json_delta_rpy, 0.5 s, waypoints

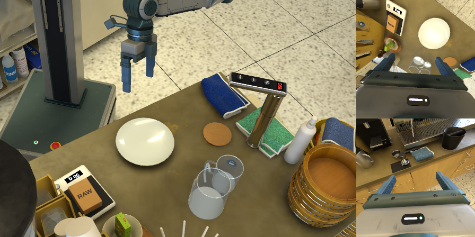R 700 -250 168, 77 39 -50, 44 -90 -2, 110. L 445 431 306, 37 11 -92, -88 37 -31, 110. Camera 1280 550 1214, -63 1 -78, -15 98 13

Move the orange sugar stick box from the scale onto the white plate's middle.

{"right": {"position": {"x": 0.2, "y": 0.1, "z": -0.1}, "rotation": {"roll": 0.1, "pitch": -0.1, "yaw": 0.0}}, "left": {"position": {"x": 101.0, "y": -30.5, "z": -81.0}, "rotation": {"roll": -28.4, "pitch": 6.8, "yaw": 19.9}}}
